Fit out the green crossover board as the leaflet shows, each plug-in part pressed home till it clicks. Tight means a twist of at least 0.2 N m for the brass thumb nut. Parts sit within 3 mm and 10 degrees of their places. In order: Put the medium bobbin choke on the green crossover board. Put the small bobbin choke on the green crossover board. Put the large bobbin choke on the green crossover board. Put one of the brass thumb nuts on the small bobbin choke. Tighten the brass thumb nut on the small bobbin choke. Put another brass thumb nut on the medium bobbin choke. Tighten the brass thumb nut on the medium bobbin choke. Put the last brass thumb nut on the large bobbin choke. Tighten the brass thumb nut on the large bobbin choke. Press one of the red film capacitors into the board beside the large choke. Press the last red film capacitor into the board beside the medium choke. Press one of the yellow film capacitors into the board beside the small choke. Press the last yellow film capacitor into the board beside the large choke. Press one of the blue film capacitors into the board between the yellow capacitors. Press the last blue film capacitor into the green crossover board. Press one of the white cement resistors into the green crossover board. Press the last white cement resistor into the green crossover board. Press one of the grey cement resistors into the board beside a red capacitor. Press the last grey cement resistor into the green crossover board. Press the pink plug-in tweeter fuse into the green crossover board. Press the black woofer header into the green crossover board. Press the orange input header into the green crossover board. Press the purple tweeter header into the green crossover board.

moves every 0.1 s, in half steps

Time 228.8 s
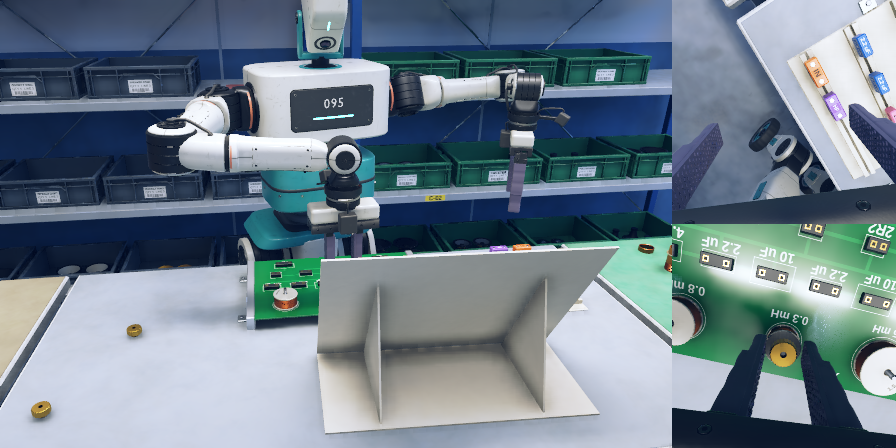C523 R503639490500600500597500524036e428567486 L605621562500600500477500403128e617564635

R500500500500394500500
R501500498500394500500
R500500500498394499500
R500500500498400499464e503492499
R500500500499436502500
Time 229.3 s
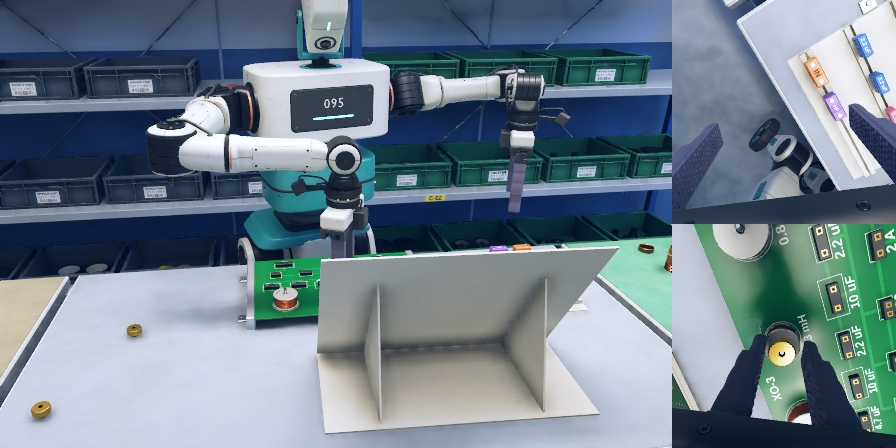C523 R503639490500600500531500595036e428567486 L605621562500600500477500403128e617564635

R500500500499474502500
R500500500500492500500
hold
hold
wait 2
R499500502500548500500
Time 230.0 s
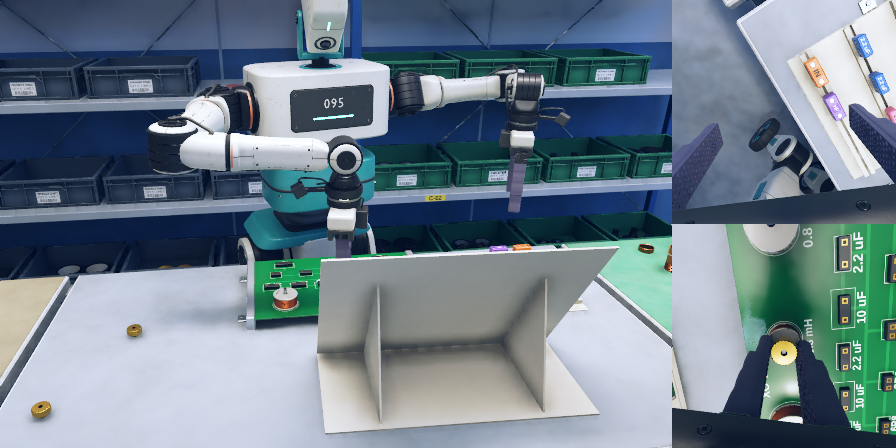C523 R503639489500600500510500600025e428566486 L605621562500600500477500403128e617564635

R499500502500594500500
R499500504500608500500
R500500504500610500500
R500500504500610500500
R500500504501610498500
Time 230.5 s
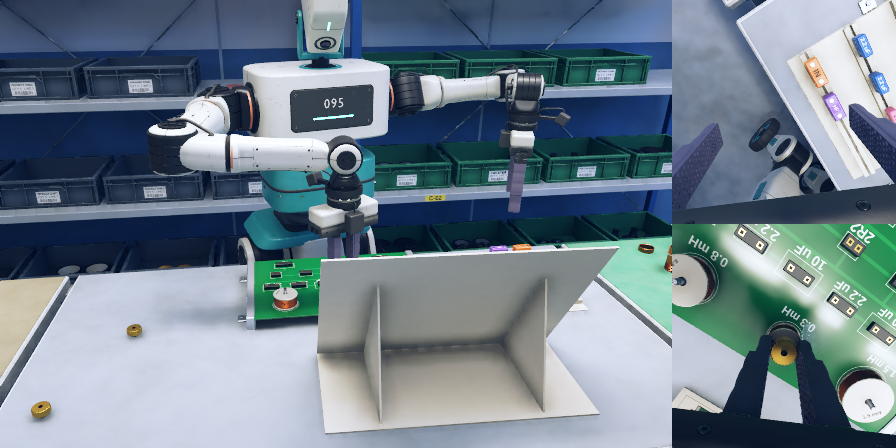C523 R503639489500600500588500548025e428567486 L605621562500600500476500403128e617564635

R500500504501610498500e498496499
R500500504503610499500
R500500504503610499500
R500500504503610499500
R501500503501610498500
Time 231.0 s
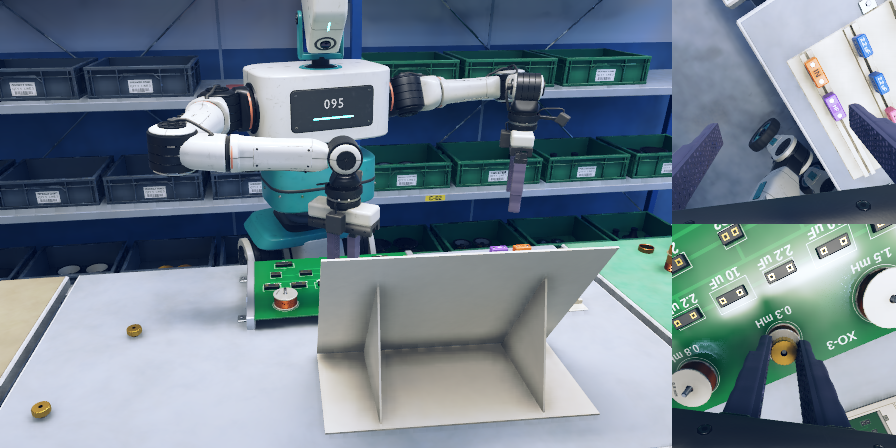C523 R503639489500600500590500457025e428567486 L605621562500600500477500403128e617564635

R501500503501610498500
R501500503501610498500
R501500503501610498500e500496500
R501500503501610498500
R501500503500610500500
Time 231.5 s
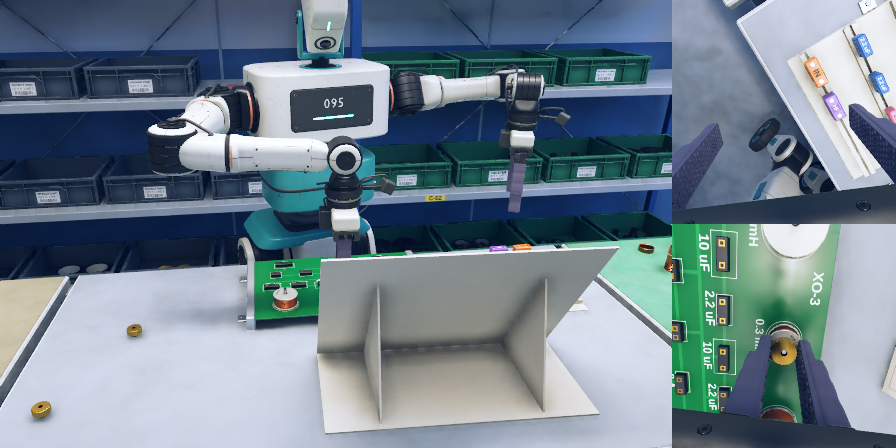C523 R503639489500600500498500400025e428567486 L605621562500600500476500403128e617564635

R501500503500610500500
R501500503501610498500
R501502503500610500500
R501502503500610500500
R501502503500608500500e500500500
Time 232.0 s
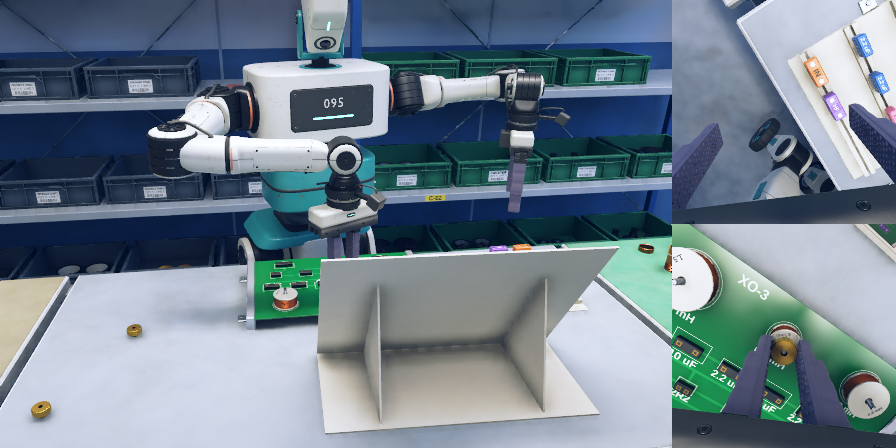C523 R503639489500600500417500444025e428568486 L605621562500600500476500403128e617564635

R501502503500604500500
R501502503500580500500
R500500500500482500500
R501500498500456500500
hold
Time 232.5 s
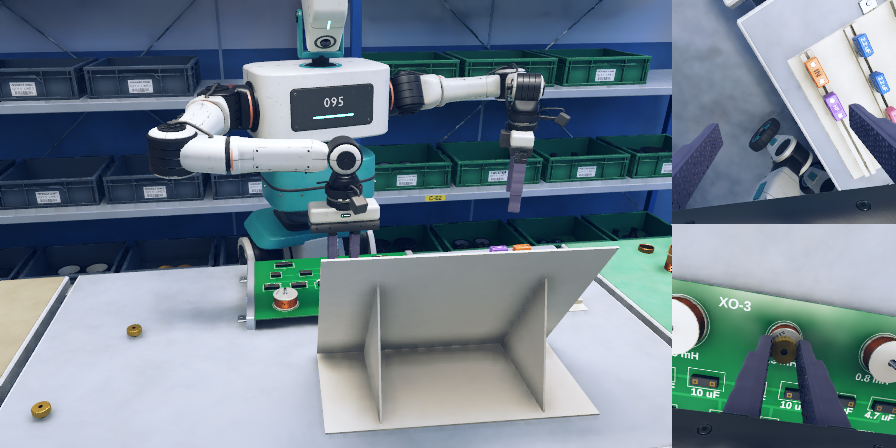C523 R503639490500600500401500483025e428568486 L605621562500600500477500403128e617564635

hold
hold
R501500498500522500500
R501500498500546500500
R500500500500556500500
R500500500500482500500
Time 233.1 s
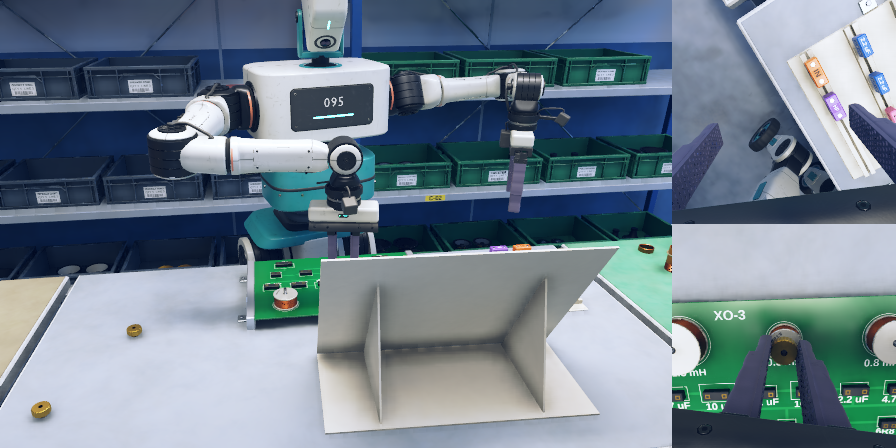C523 R503639489500600500400500504026e428569486 L605621562500600500477500403128e617564635

hold
hold
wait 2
R500500500500498500515
hold
hold
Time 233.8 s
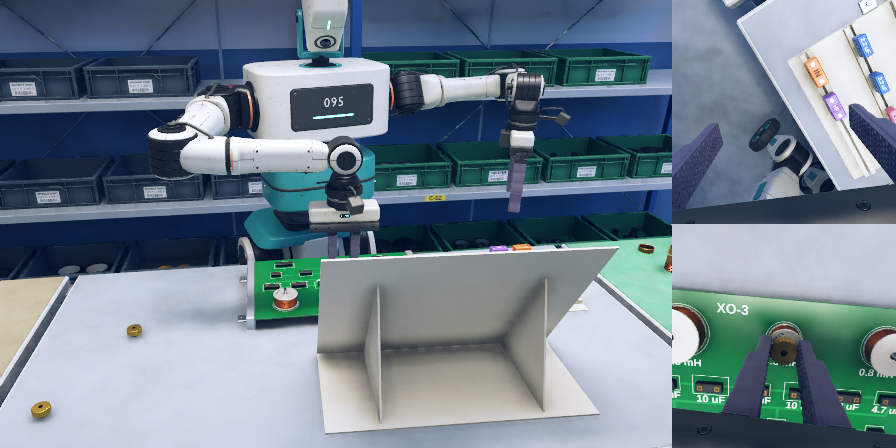C523 R503639489500600500400500491036e428569486 L605621562500600500477500403128e617564635

hold
hold
hold
R497482501500500500506
R492466499500498500500
R471472493500492500500
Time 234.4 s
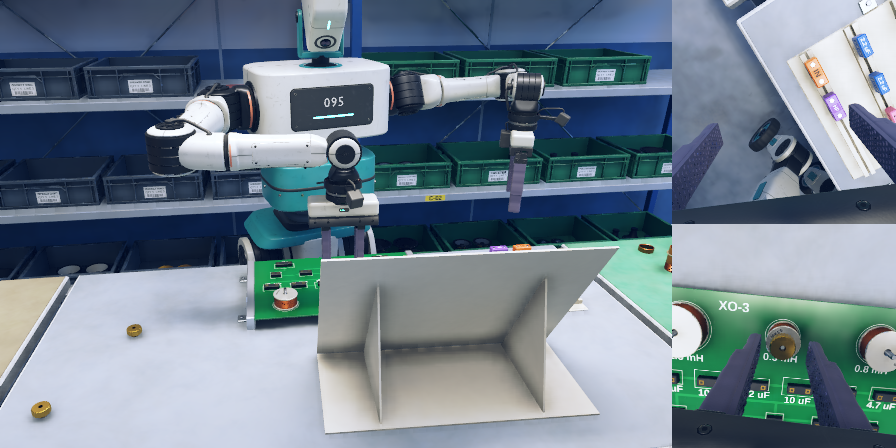C523 R502635489500600499400500490046e427567486 L605621562500600500477500403128e617564635

R447488487500482500500
R429496483500474500500
R419500481500468500500
R417500482502466501500
R415500481501466503500
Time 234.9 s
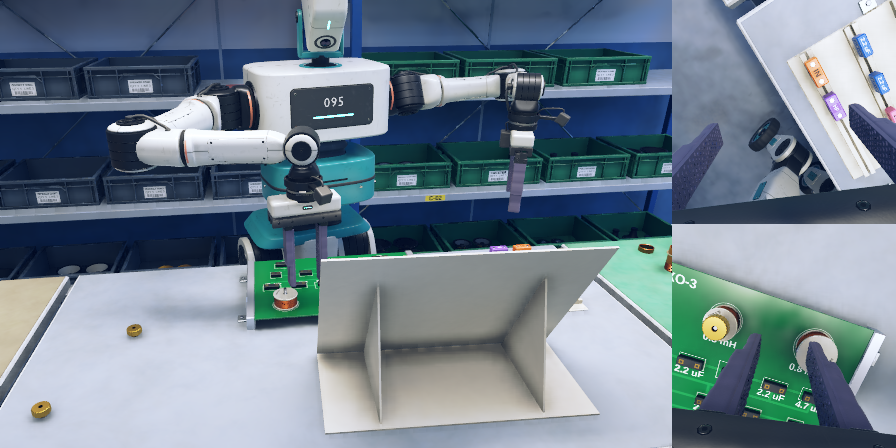C523 R483633485500600500406500465046e408567490 L605621562500600500477500403128e617564635

R415500481499466502500
R415500481500464500500
R415502481502464501500e426494540
R415502481501466503500
R415500481499466502500
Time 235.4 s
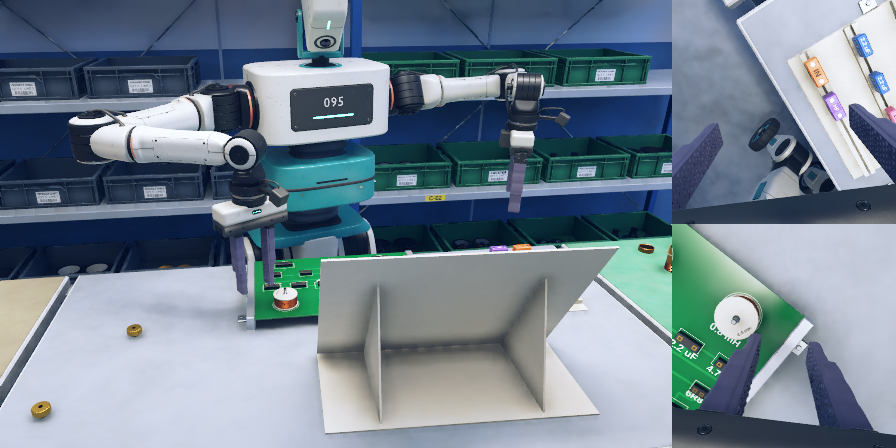C523 R459634479500600500423500436046e387566501 L605621562500600500477500403128e617564635

R415500481500466500500
R416500479500466500500
R414500479499464502500
R415500481501464503500
R415500481501466503500
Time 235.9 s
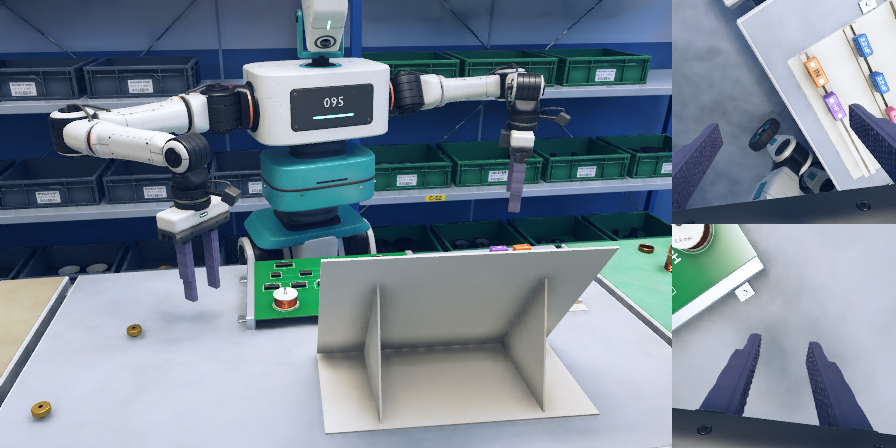C523 R435634474500600500449500414046e372566515 L605621562500600500477500403128e617564635

R415500481499466502500
R415500481500464500500
R416504479500464500500
R419512481499466502500
R435532485499468502500
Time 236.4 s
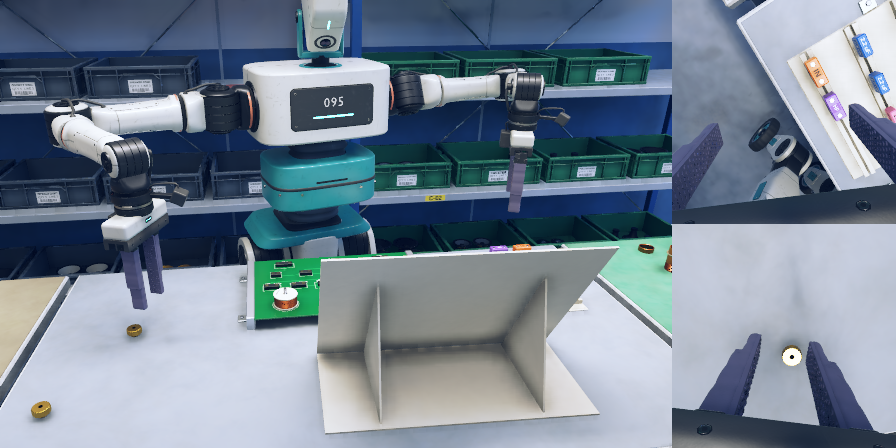C523 R412635469500600500480500402046e364566527 L605621562500600500477500403128e617564635

R452548490499470502500
R473546493499476502500
R491534496500484500500
R498518499
hold
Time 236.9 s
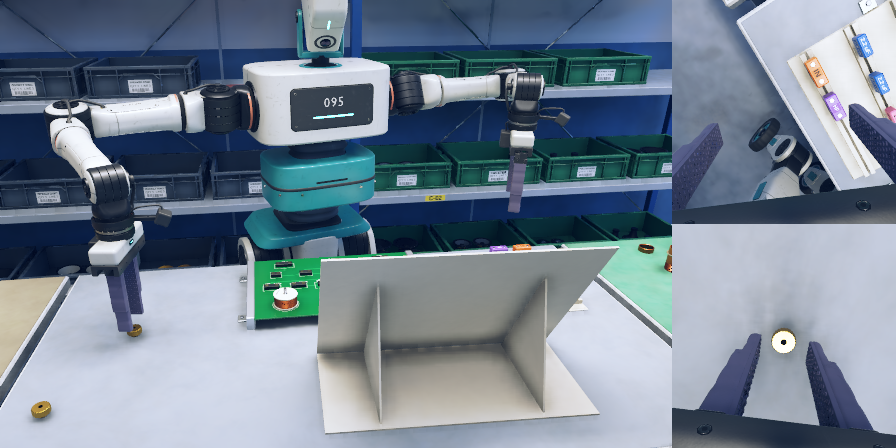C523 R405645467500600500499500400046e363566529 L605621562500600500477500403128e617564635

hold
hold
R502514501
R504526501
R504528501
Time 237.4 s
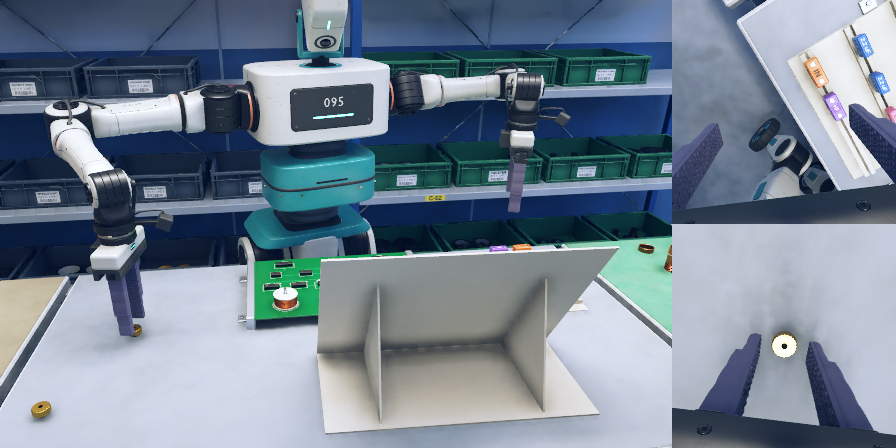C523 R405648468500600500499500400046e363567528 L605621562500600500477500403128e617564635

R502522501
R500514500
hold
hold
R502498501500500500460
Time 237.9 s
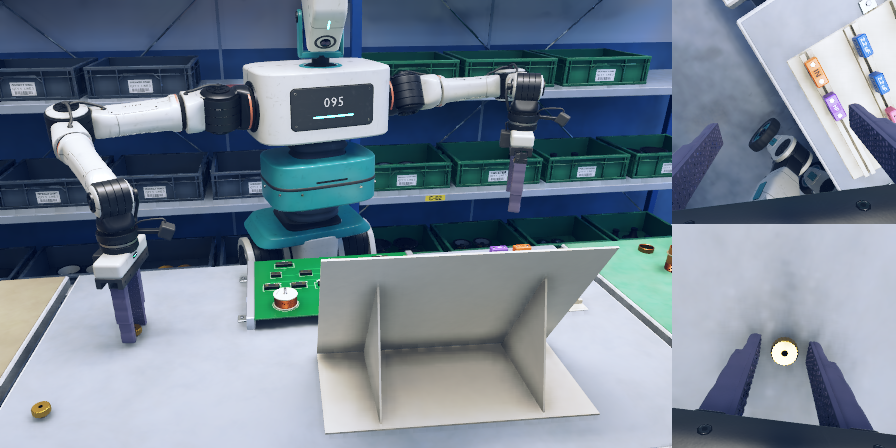C523 R405651468500600500499500400046e364567528 L605621562500600500477500403128e617564635

R502500501500500500460
R500500500500500500460
hold
R500500500500500500467
hold
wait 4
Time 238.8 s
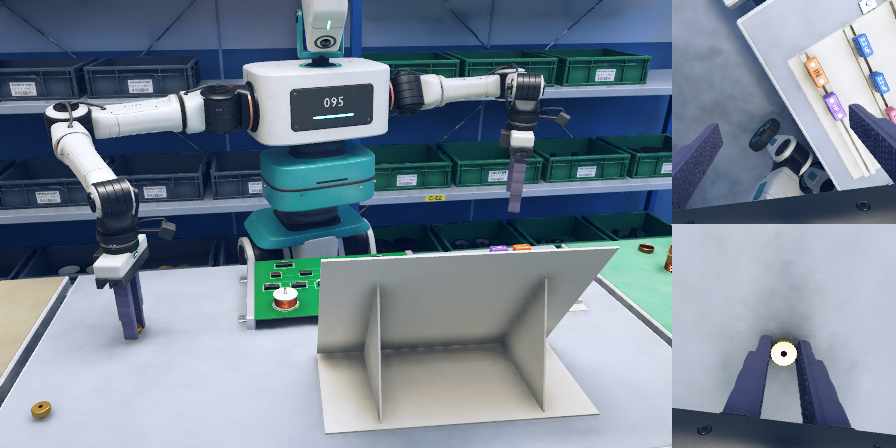C523 R405651468500600500499500400025e364567528 L605621562500600500477500403128e617564635

R502478501
R508458501
R527450507500494500500
R551452514500488500500
R566466518500478500500
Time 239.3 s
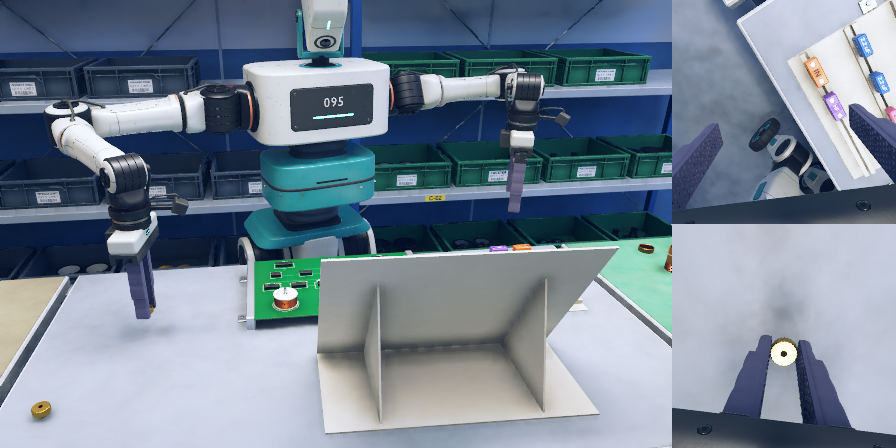C523 R414640470500600499505499400025e364566527 L605621562500600500477500403128e617564635

R574484519500470500500
R576492520500466500500
R576492520502464501500e526498456
R576492520502464501500e530494456 Le500498500
R576492520500464500500
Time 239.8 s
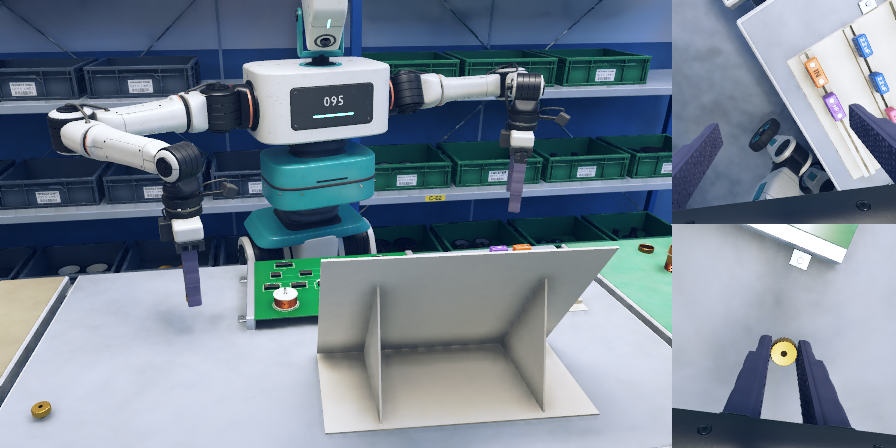C523 R435637475499600500538500408025e371566516 L605621562500600500476500403128e617563635

R576492520501466498500
R576490520501466498500
R576492520500464500500
R578492520500464500500e549496453
R576492520501466498500e554494457
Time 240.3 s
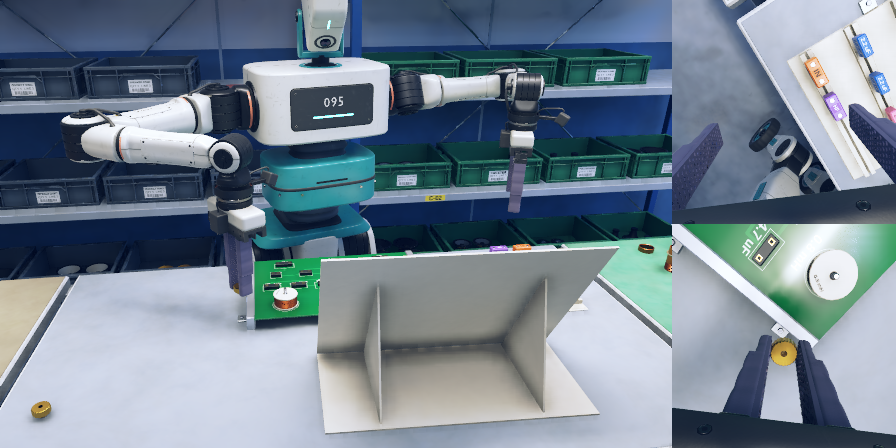C523 R456635480499600500567500426025e383567503 L605621562500600500477500403128e617564635

R576490520501466498500e556494458
R572492518501466498500
R566492518500470500500
R551494514500478500500
R533496509499484497500
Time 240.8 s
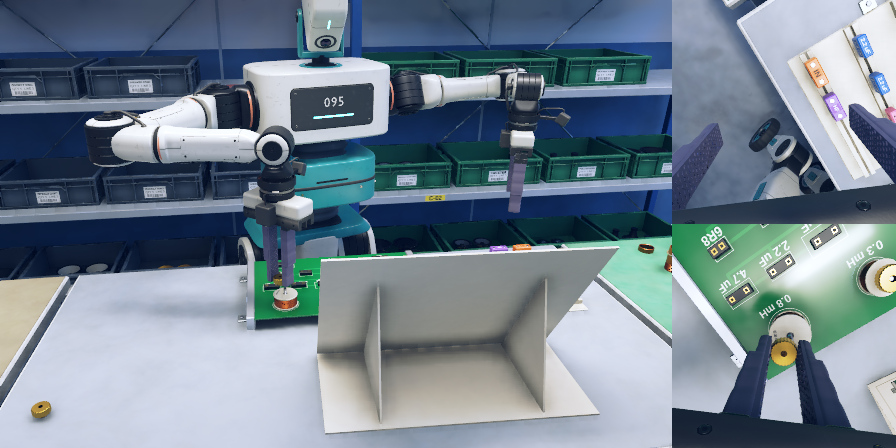C523 R474633485499600500585500447025e398566494 L605621562500600500477500403128e617564635

R517498505
R506500502500498500500
hold
hold
R498506499
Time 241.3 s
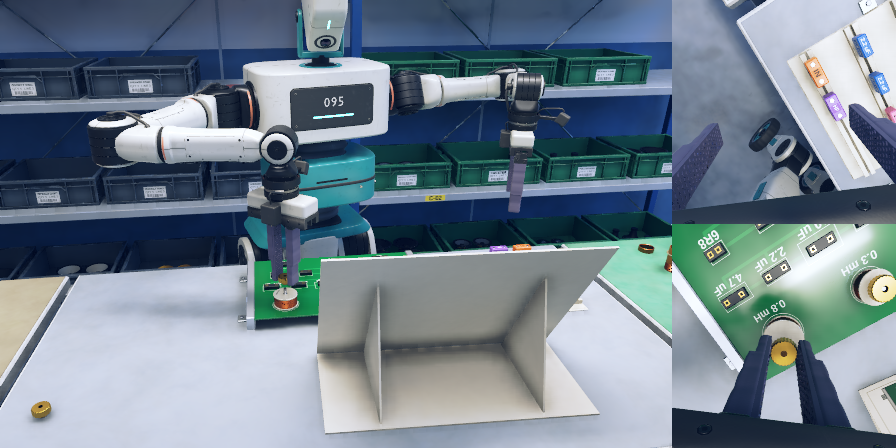C523 R475633485500600500586500449025e400566493 L605621562500600500476500403128e617564635

R498512499
R498514499
R498514499
R500512500
R500510500
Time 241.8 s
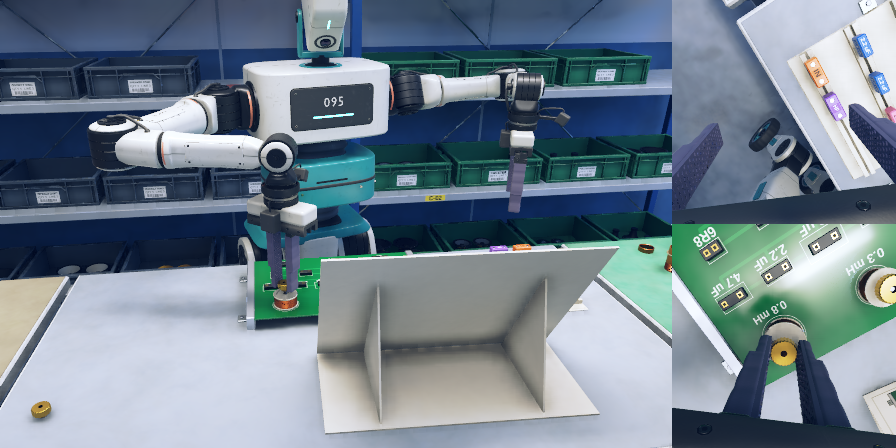C523 R475637485500600500586500449025e400567493 L605621562500600500477500403128e617564635

R500508500
R500506500
hold
hold
R500502500500544500500
R500502500500588500500
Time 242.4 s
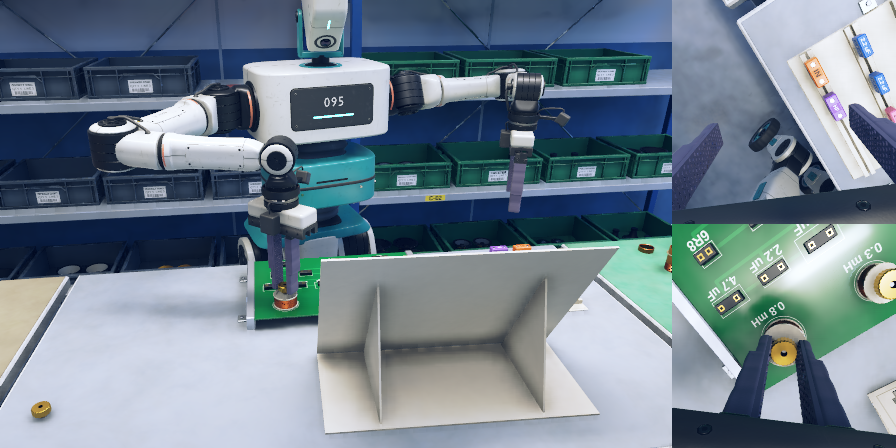C523 R475638485500600500583500445025e400568493 L605621562500600500477500403128e617564635

R500502500500602500500e503498499
R499502502500604500500
R499502502500604500500
R499502502500602500500
R499502502501602498500
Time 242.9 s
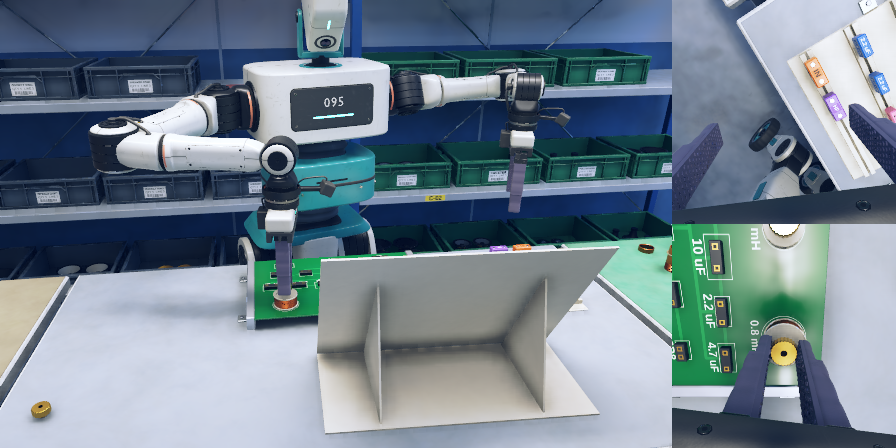C523 R475638485500600500490500400025e400568493 L605621562500600500477500403128e617564635

R499502502501604498500e497496501
R499502502500604500500
R499502502502604501500
R499502502502604501500
R499502502500602500500
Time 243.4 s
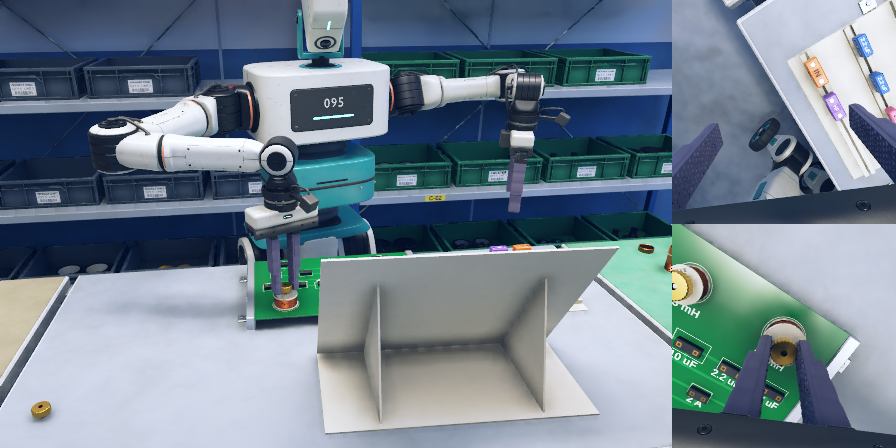C523 R475638485500600500411500455025e400569493 L605621562500600500477500403128e617564635

R499502502500602500500
R499502502500604500500
R499502502501604498500e502498501
R501502503501604498500
R501502503501604498500
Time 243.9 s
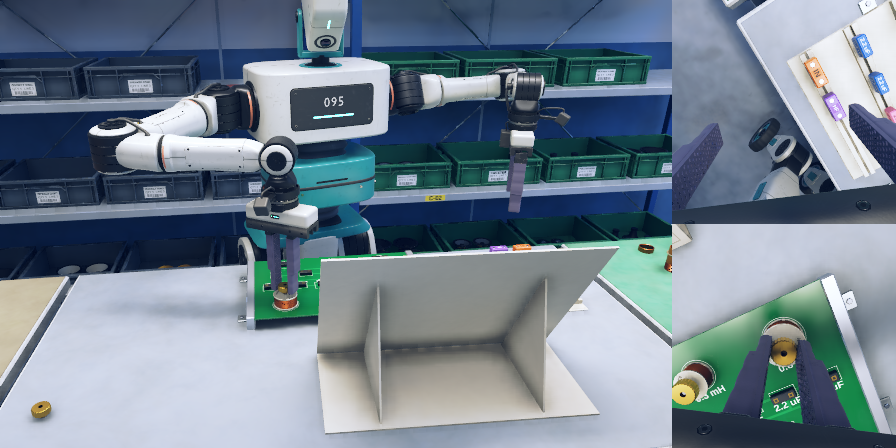C523 R475638485500600500414500551025e400569493 L605621562500600500477500403128e617564635

R501502503501602498500
R501502503501602498500
R501504503500596500511e503498499
R501504503502552501500
R501504503503498499500
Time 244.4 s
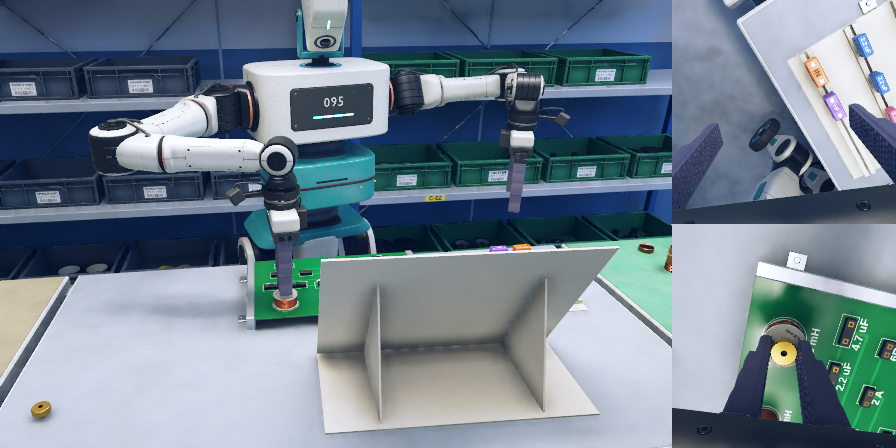C523 R474638485500600500479500598025e400569493 L605621562500600500477500403128e617564635

R501504503501446498500
R502502501500410500500
R501498498500396500500
R500498500500392500500
R498500499500394500500e500496500
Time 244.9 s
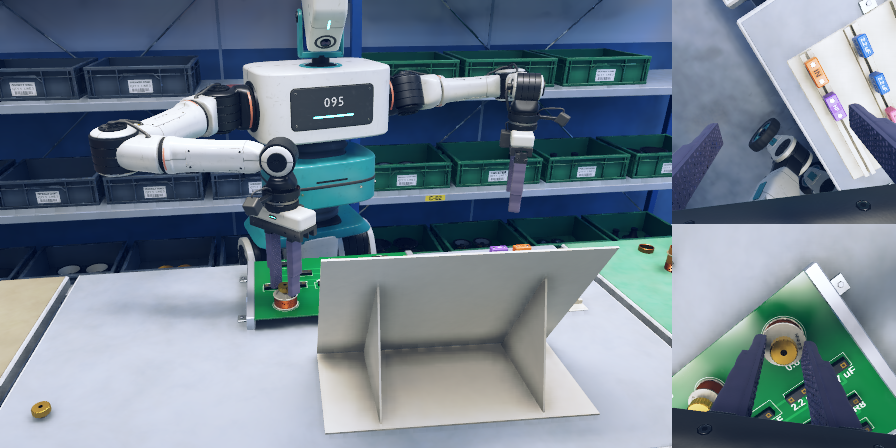C523 R475638485500600501416499554036e400570493 L605621562500600500477500403128e617564635

R500500500500394500500
R500500500500394500500
R500500500500394500500
R500500500500394500500e503492499
R500500500500392500500
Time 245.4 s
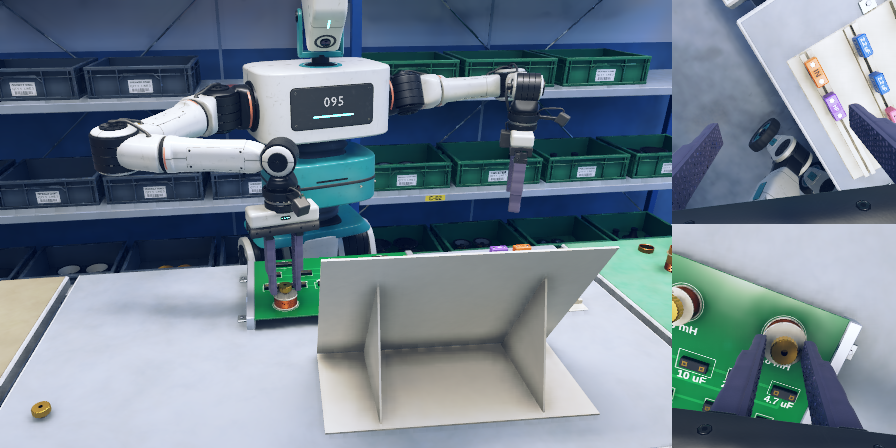C523 R474638485499600500410499456036e400569493 L605621562500600500476500403128e617564635

R501500498501392498500
R500500500501394498500
R500500500500394500500
R500500500498394499500e500492500
R500500500500394500500
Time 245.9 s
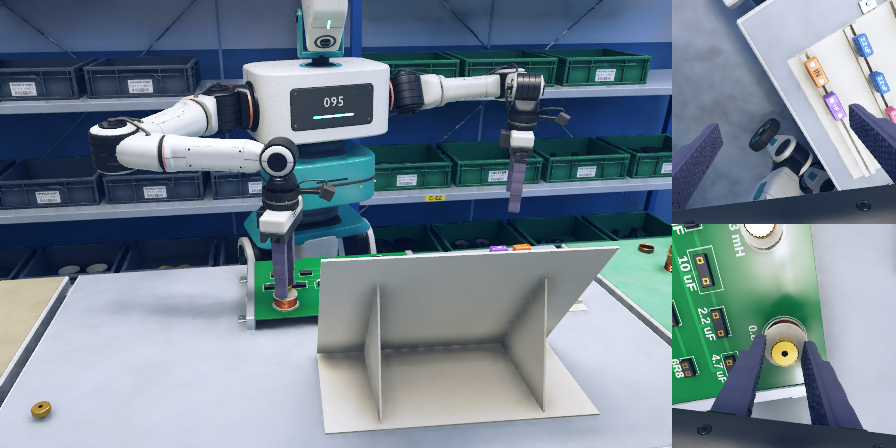C523 R475638485500600500492500400036e400568493 L605621562500600500477500403128e617564635

R500500500500394500500
R500500500500394500500
R500500500500394500500
R500500500500394500500
R500500500500394500500e500494500
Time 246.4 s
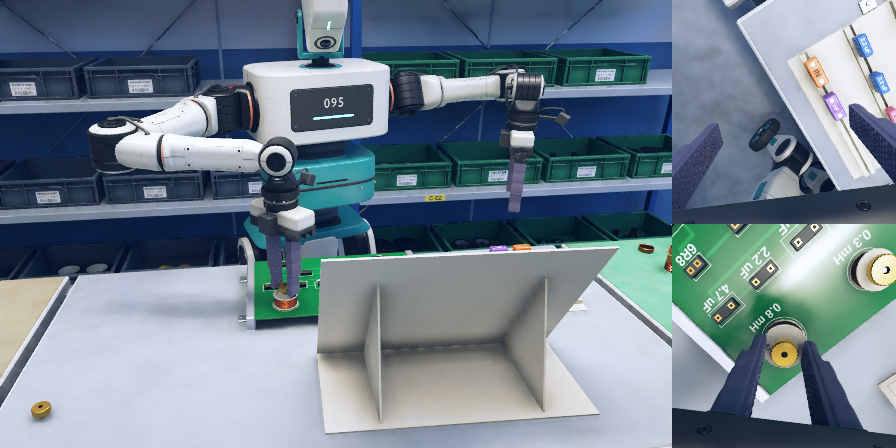C523 R475638485500600500575500434036e400568493 L605621562500600500477500403128e617564635

R500500500500394500500
R500500500500394500500
R500500500500394500500
R500500500500394500500
R500500500499394502500e501492498
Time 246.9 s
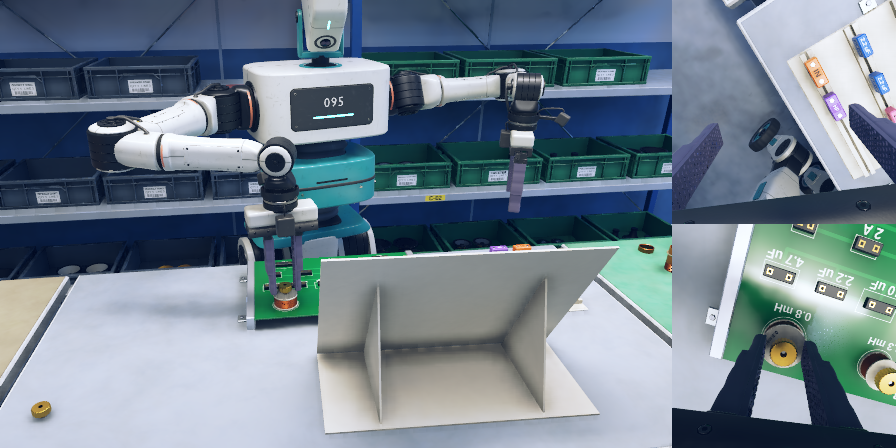C523 R475638485501600500592499539036e399568493 L605621562500600500476500403128e617564635

R500500500497394501500
R502500501500394500500
R500500500500400500464
R500500500500434500500
R500500500500472500500
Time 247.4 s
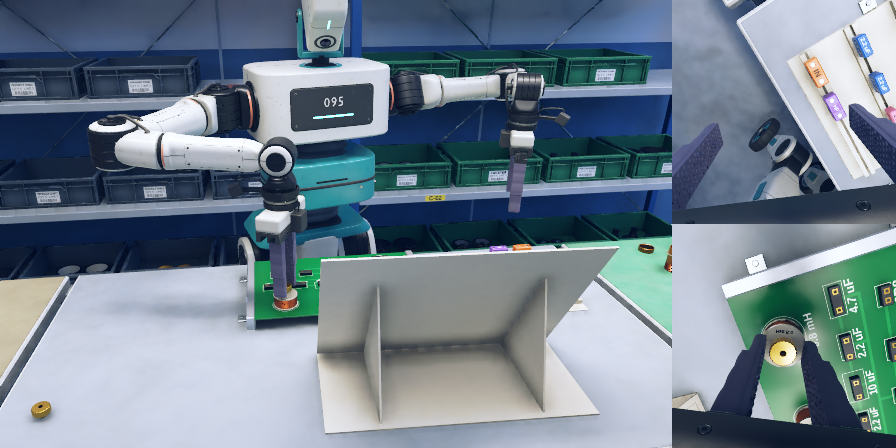C523 R475638485500600500527500596036e400567493 L605621562500600500477500403128e617564635

hold
hold
hold
hold
R499500502500546500500
R499500502500592500500
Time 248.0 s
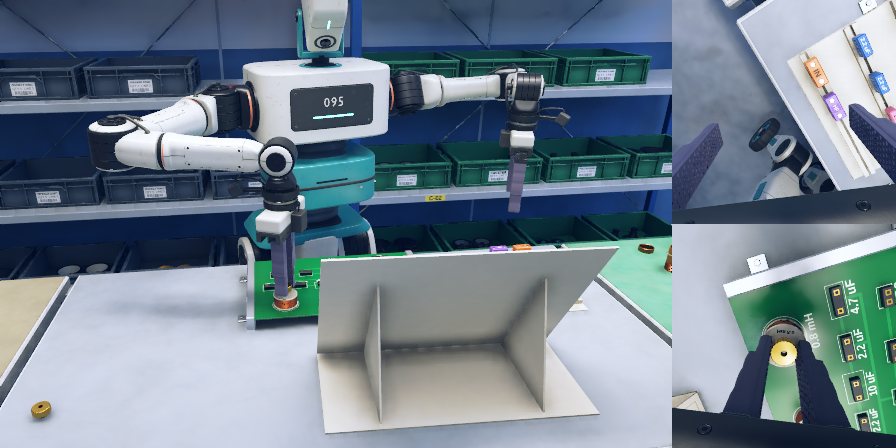C523 R475638485500600500538500593025e400567493 L605621562500600500477500403128e617564635

R499500502500608500500e503496499
R499500502500610500500
R499500502501610498500
R499500502501608498500
R499500502500608500500
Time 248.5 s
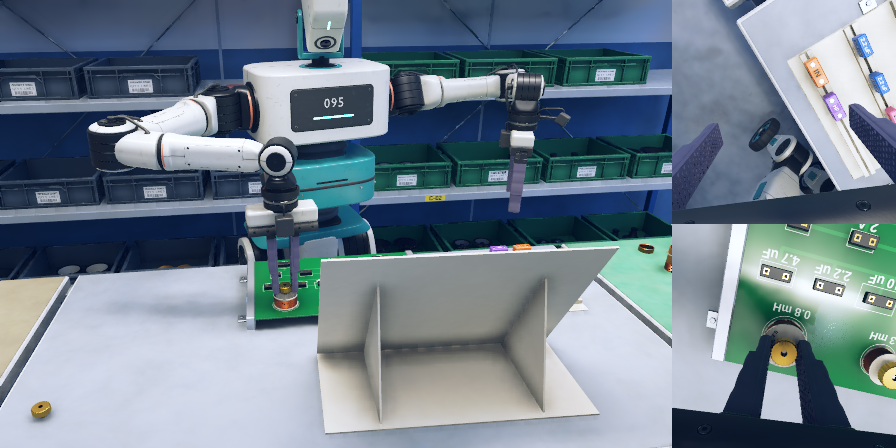C523 R475638485500600499599500514025e400568493 L605621562500600500477500403128e617564635

R499500502500608500500e503498499
R499502502501608498500
R499502502501610498500
R499502502501610498500
R499502502501608498500e497498501
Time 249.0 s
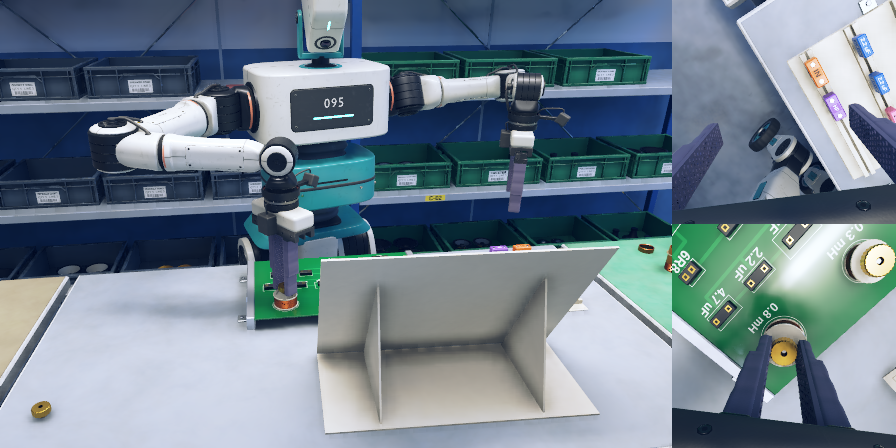C523 R475638485500600499562500421025e400568493 L605621562500600500477500403128e617564635

R499502502500608500500
R499502502500610500500
R499502502500610500500
R499502502500608500500
R499502502500608500500
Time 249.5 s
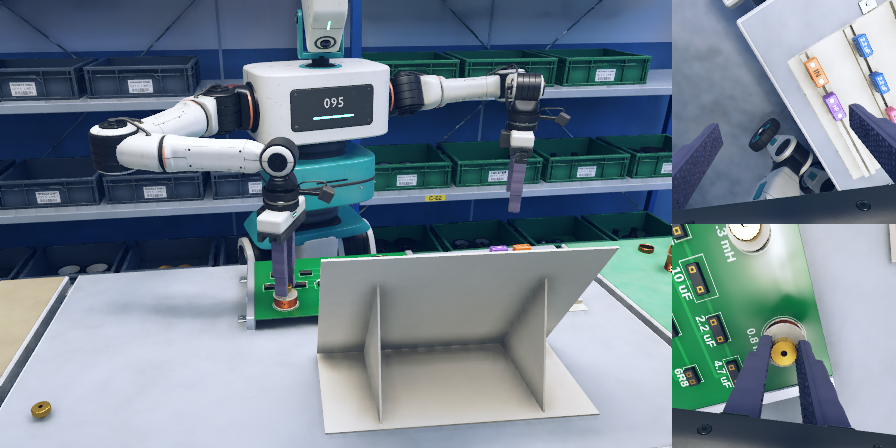C523 R475638485499600500463500407025e400569493 L605621562500600500476500403128e617564635

R499502502500608500500e500500500
R499502502500608500500
R499502502500610500500
R499502502500610500500e500500500
R499502502500608500500
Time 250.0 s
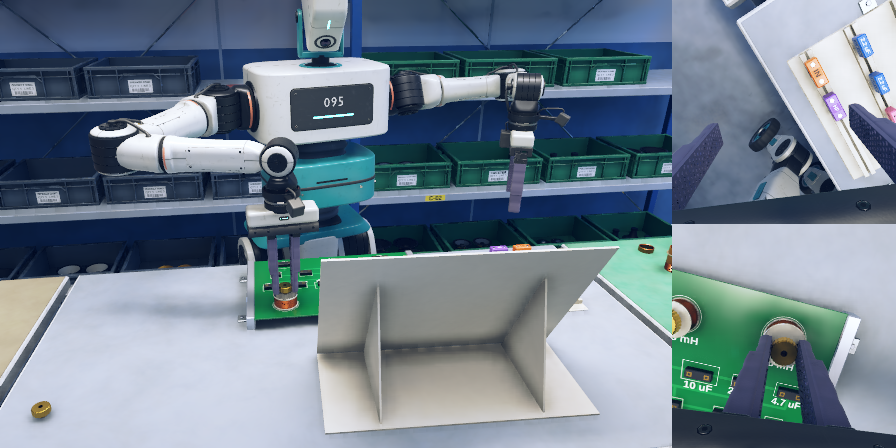C523 R475638485499600500401499486025e400569493 L605621562500600500477500403128e617564635

R499502502500608500500
R499502502500610500500
R499502502500610500500
R499502502500608500500e497500501
R499502502500608500500
